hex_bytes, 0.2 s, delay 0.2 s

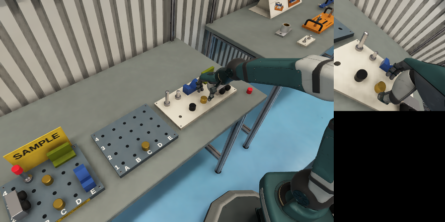R 170 667 666, 0 100 0, -50 0 86, 49, tips 15 15 124, 24 78 125, 7 79 125. Base. Camera 733, 0 76 65, 100 -1 0

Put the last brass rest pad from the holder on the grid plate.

80080088D800800800A358018158018007E18008007D4800800800800
